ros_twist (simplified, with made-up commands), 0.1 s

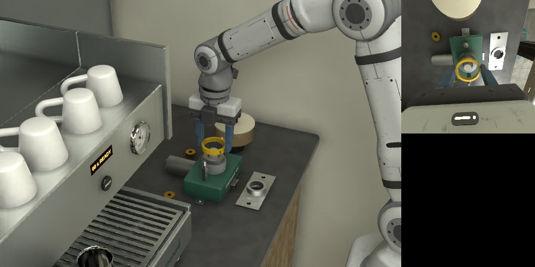R 515 -150 112, 0 0 -100, -100 1 0, 58. Base. Camera 121 906 864, 32 -78 -54, -93 -37 0

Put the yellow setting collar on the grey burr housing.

twist: {linear: {x: 0.000, y: 0.001, z: -0.030}, angular: {x: 0.00, y: 0.00, z: 0.00}}
gripper: {position: 0.054}
cmd_vel: {linear: {x: 0.000, y: 0.000}, angular: {z: 0.00}}
